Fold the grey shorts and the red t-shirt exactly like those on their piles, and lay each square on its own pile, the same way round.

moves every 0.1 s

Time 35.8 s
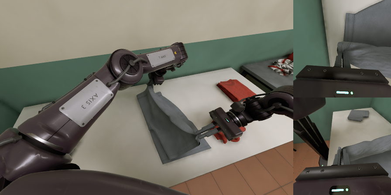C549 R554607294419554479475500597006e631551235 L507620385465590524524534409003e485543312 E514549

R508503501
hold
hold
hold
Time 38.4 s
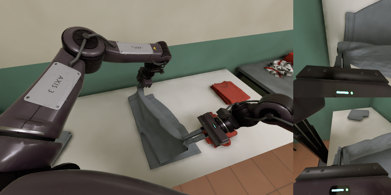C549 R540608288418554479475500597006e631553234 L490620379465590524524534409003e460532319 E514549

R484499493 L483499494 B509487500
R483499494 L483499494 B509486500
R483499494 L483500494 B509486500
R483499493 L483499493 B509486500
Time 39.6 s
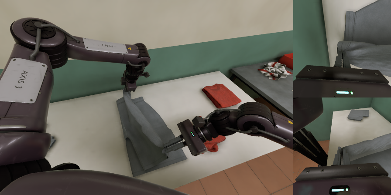C549 R519608281418554478474500597006e629558241 L469620371465590524524534409003e437527318 E514549

R484499494 L484499494 B509487500
R485499495 L485499495 B509487500
R485499494 L485499494 B509487500
R486499493 L485499493 B509488500
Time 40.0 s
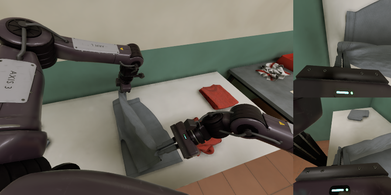C549 R512608279418554479474500597006e628559245 L463620369465590524524534409003e431527317 E514549

R487500494e496501510 L486500494 B508488500
R486500494e496501509 L486499495 B507488501
R488499494e496503508 L487499495 B507489501
R488499494e496503508 L488499495 B507490500
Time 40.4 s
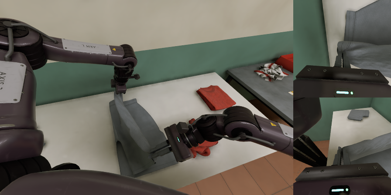C549 R507608277418554479474500597006e626560249 L457620367465590524524534409003e425527315 E514549

R489500495e495502510 L488499495 B507491500
R490500496 L489499496 B506491500
R490499496 L490499496 B506492500
R491499495 L491499495 B505492500
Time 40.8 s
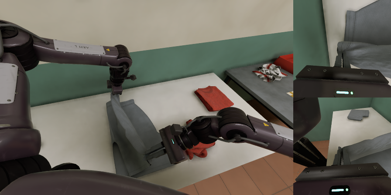C549 R503608275418554479475500597006e625561252 L453620366465590524525534409003e421526313 E514549

R492499495 L492499496 B505493500
R493500496 L493499497 B504494500
R494500497 L494499497 B504495500
R495499497 L494499497 B503495500
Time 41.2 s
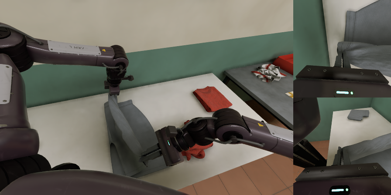C549 R499608274418554478474500597006e623563254 L449620364465590524524534409003e418527312 E514549

R496499498 L495499497 B502496500
R497499498 L497499498 B502497500
R498499498 L497499498 B502498500
R498500498
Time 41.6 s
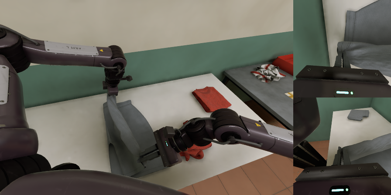C549 R497608274418554479475500597006e622563256 L448620364465590524525534409003e416527311 E514549

R499500499
hold
hold
hold
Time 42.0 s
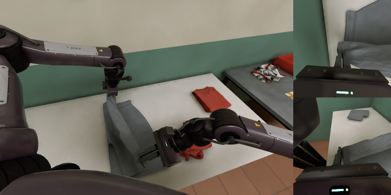C549 R497608274418554479475500597006e622563256 L447620364465590524525534409003e416527311 E514549

hold
hold
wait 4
R505503500500500499500 L503502500500500501500
R510508501500500498500 L507505501499499502500
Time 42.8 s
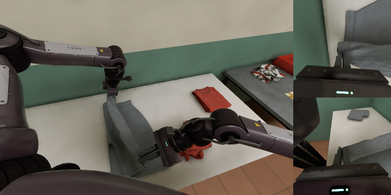C549 R498609274419554479475500597006e622563255 L448621364464590524524534409003e417527312 E514549

R514512502501500498500 L510506502499499503500
R516514503501500497500 L511507502498499504500
R517515503501500497500 L511510502498499504500e529502511
R517517503501500497500 L512511502498499505500e535501511
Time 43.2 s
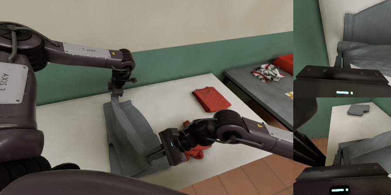C549 R504615276421558479475500597006e624563252 L452625365459589520524532408003e427528316 E514549

R517519502501500496500 L512512502498499505500e534504510
R516520502501500496500 L512513503498498505500e534510510
R515521503501500495500 L510514503497498505500e536510508
R514522503501500495500 L510515503497499505500e538510506
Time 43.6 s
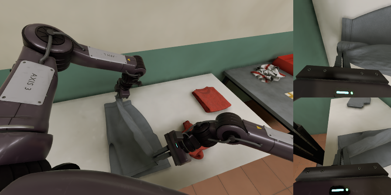C549 R511624277424562480475500597006e625563250 L457631367452586515524530408003e441531320 E514549

R513522502501500494500 L509515503497499504500
R512522501502500493500 L509515502497499503500
R510522502502500492500 L508516501497499502500
R509522502502500492500 L506516501497500502500
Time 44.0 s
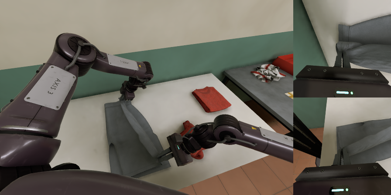C549 R516634279431570482475500597006e624564250 L462638368447584510524526407003e453537321 E514549

R508521501502500492500 L505516502498500502500
R507520501502500493500 L505516502498499502500
R505519500502500494500 L504514501498499502500
R504517500501500494500 L504512500498500502500
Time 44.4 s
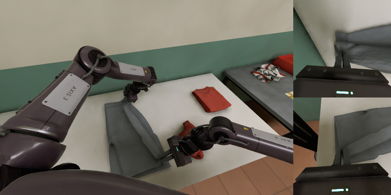C549 R519643280438577484475499597006e623566253 L464645369445583506525523406003e461546321 E514549

R503514499501500495500 L502511500498500502500
R502511499501500496500e496500507 L501509500498500501500
R501506499 L500505499
R500502499
